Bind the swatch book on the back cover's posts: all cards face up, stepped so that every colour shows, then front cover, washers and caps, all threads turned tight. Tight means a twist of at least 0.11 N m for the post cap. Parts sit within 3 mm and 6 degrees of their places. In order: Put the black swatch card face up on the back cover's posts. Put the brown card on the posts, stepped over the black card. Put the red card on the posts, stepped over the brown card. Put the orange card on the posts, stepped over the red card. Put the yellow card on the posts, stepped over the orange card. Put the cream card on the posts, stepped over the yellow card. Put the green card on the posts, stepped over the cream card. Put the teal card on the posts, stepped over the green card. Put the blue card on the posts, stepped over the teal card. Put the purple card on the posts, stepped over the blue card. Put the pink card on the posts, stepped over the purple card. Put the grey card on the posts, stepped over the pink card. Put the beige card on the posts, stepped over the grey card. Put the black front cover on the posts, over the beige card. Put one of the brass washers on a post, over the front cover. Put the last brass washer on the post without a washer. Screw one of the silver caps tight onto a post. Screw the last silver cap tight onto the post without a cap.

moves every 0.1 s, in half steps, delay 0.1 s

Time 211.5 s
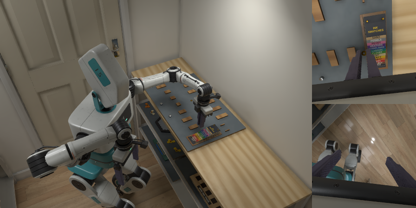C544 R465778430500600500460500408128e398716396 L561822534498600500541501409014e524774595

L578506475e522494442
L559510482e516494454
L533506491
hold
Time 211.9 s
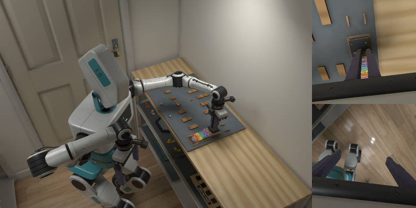C544 R465778430500600500460500408128e398716396 L578823528499600500541501409014e529773581

hold
L501502502
L504502502
L514500505
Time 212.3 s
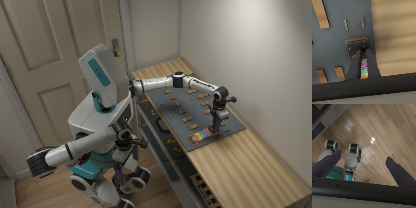C544 R465778430500600500460500408128e398716396 L580823528500600500541500409014e529773581

L523500508
L519504506
L508508504
L501510502
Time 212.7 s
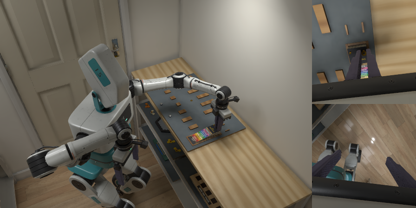C544 R465778430500600500460500408128e398716396 L583823529500600500541500409014e529772579

L501510502
L500512500
L500514500500500500510
L500510500500500500508
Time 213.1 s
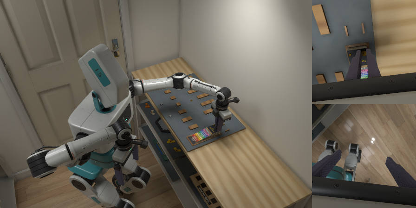C544 R465778430500600500460500408128e398716396 L583826530500600500541500409014e529774579

hold
hold
hold
hold
L500480500
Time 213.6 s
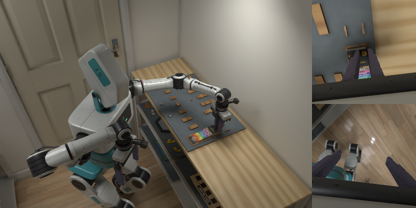C544 R465778430500600500460500408128e398716396 L583827529500600500541500409022e529774580

L499464506
L488470531
L474490562
L466500582
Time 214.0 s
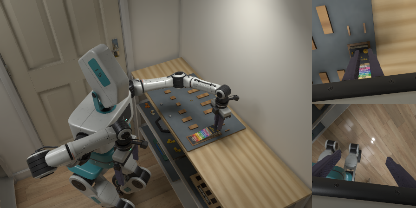C544 R465778429500600500460500408128e398716396 L582822532500600500541500409022e529772582

L461502591
L459500595
L460500597
L460500597
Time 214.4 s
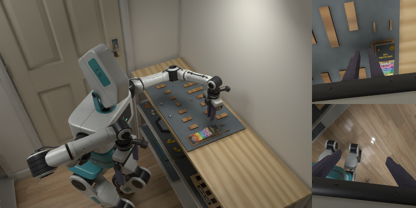C544 R465778430500600500460500408128e398716396 L574822552501600500541500409022e520774601

L460500597
L460500597
L459500595
L460500597
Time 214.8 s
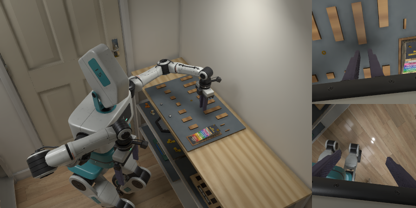C544 R465778430500600500460500408128e398716396 L565822573501600500541500409022e507773618

L461502596
L462514590
L463528582
L474536562
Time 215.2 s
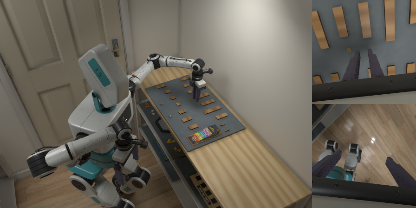C544 R465778430500600500460500408128e398716396 L556824596500600500541500409022e488769631

L484538539
L493524518
L498508507
hold
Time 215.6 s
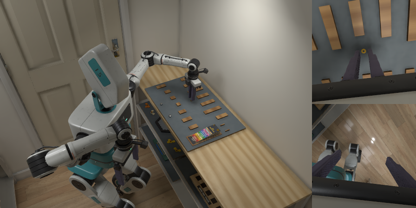C544 R465778430500600500460500408128e398716396 L552830604500600500541500409022e483768633

hold
L502512499
L502524499
L502522499
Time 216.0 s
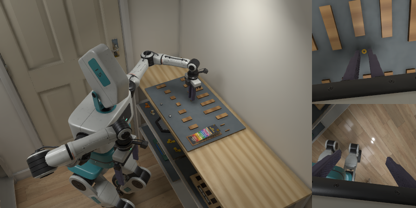C544 R465778430500600500460500408128e398716396 L553832604500600500541500409022e483768633

L500514500
hold
L500502500
L500500500500500500496
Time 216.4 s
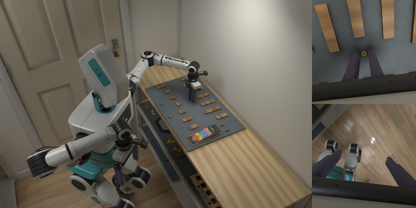C544 R465778430500600500460500408128e398716396 L553835604500600500541500409022e483768633

hold
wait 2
L500500500500500500496
hold
L500500500500500500496
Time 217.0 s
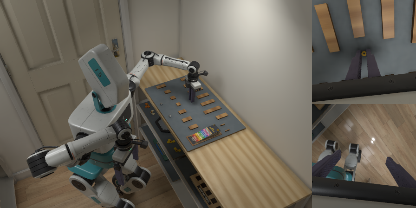C544 R465778430500600500460500408128e398716396 L553835604500600500541500409014e483768633

hold
hold
L500492500
L500480500
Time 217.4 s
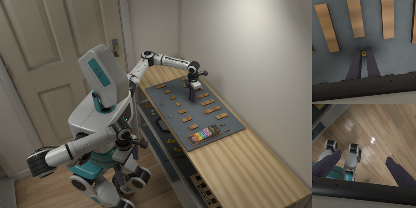C544 R465778430500600500460500408128e398716396 L552835604500600500541500409013e483768633

L499456498
L503440490
L514448462
L525470429
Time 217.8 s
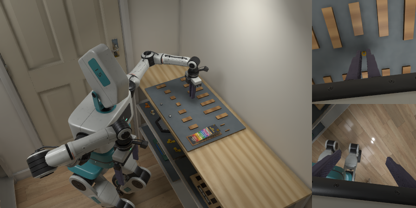C544 R465778430500600500460500408128e398716396 L553824602500600500541500409013e484768632

L532488412
L533496406e567512460
L533500406e567508456
L533500406e564504452
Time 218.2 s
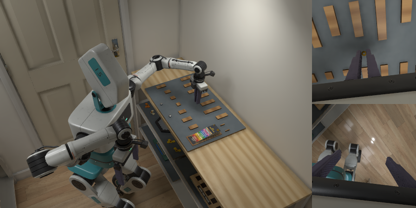C544 R465778430500600500460500408128e398715396 L561822580499600500541501409013e502772622

L533500406e561508445
L534500405e559506442
L531502405e557504436
L533500406
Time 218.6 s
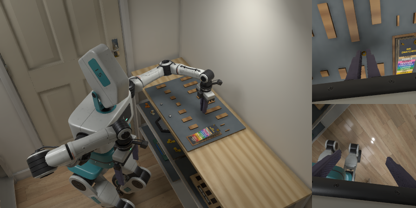C544 R465778430500600500460500408128e398716396 L567822562499600500541501409013e512773613

L532500409
L530504413
L525506429
L516508448
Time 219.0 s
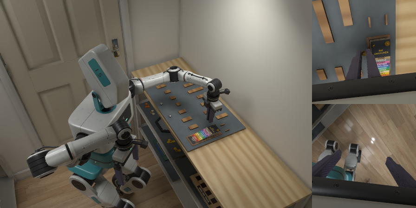C544 R465778430500600500460500408128e398716396 L574822542499600500541501409013e523774596

L510504473
hold
L500500500
hold
